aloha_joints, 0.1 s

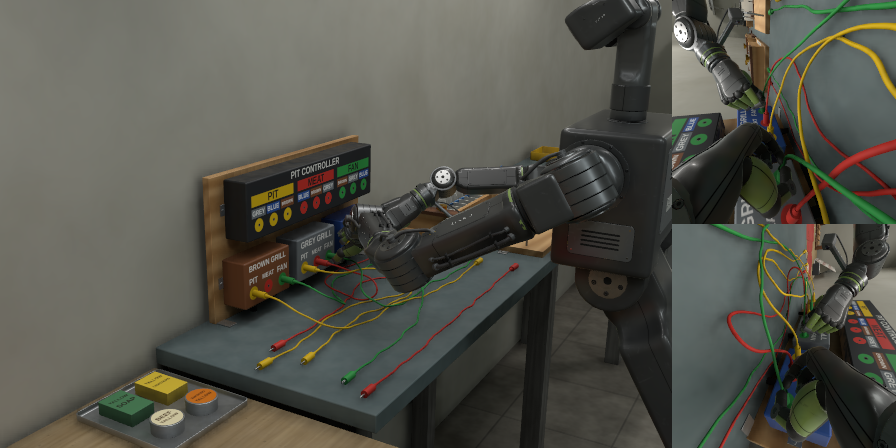R joints 53 45 -59 73 101 -36 -105, 639 -236 61, 74 1 -67, -1 100 0, 0, tips 21 35 106, 19 54 106, 7 45 62, -10 43 56, -22 42 51. L joints 58 12 -68 68 49 -33 -53, 640 -55 59, 74 0 -67, 0 100 0, 0, tips 19 -36 105, 19 -54 106, 7 -45 63, -10 -42 56, -22 -42 51. Torso joints 468. Base. Camera -276 1438 653, 50 -82 -28, -85 -52 0
[1.016, 0.204, -1.190, 1.190, 0.854, -0.582, -0.923, 0.00, 0.019, -0.036, 0.105, 0.019, -0.054, 0.106, 0.007, -0.045, 0.063, -0.010, -0.042, 0.056, -0.022, -0.042, 0.051, 0.926, 0.787, -1.026, 1.273, 1.760, -0.634, -1.831, 0.00, 0.021, 0.035, 0.106, 0.019, 0.054, 0.106, 0.007, 0.045, 0.062, -0.010, 0.043, 0.056, -0.022, 0.042, 0.051, 0.468, 0.000, 0.000, 0.000]

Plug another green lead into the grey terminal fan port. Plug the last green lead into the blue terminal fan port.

[0.990, 0.239, -1.173, 1.281, 0.778, -0.619, -0.853, 0.02, 0.017, -0.032, 0.106, 0.018, -0.061, 0.107, 0.007, -0.044, 0.072, -0.010, -0.041, 0.064, -0.021, -0.041, 0.055, 0.902, 0.834, -1.027, 1.351, 1.734, -0.603, -1.785, 0.01, 0.018, 0.032, 0.106, 0.018, 0.061, 0.108, 0.007, 0.044, 0.071, -0.010, 0.042, 0.060, -0.021, 0.040, 0.057, 0.468, 0.001, 0.000, 0.001]
